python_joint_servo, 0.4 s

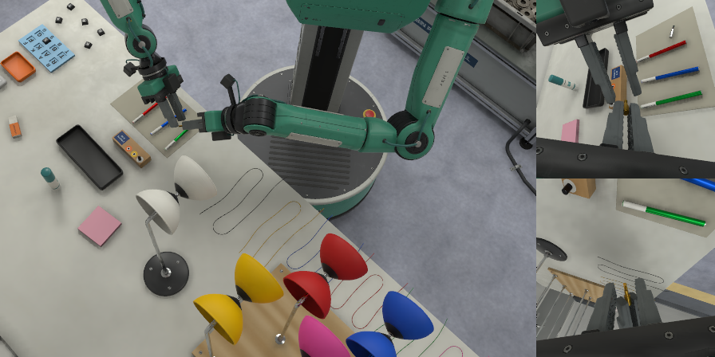R joints 23 107 -74 135 -13 -4 42, 346 -391 130, 54 43 -73, -84 37 -40, 23. L joints 44 -8 -78 90 -127 49 110, 361 -357 134, -10 -82 -57, -48 54 -69, 7. Torso joints 642. Camera 1059 -175 1437, -41 2 -91, -9 99 6
right.servo_j([0.397, 1.866, -1.297, 2.361, -0.230, -0.068, 0.733])
right.gripper.move(0.023)
left.servo_j([0.761, -0.136, -1.363, 1.572, -2.208, 0.862, 1.915])
left.gripper.move(0.007)
torso.move(0.642)

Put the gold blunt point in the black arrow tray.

right.servo_j([0.312, 1.825, -1.215, 2.348, -0.207, -0.102, 0.715])
left.gripper.move(0.000)
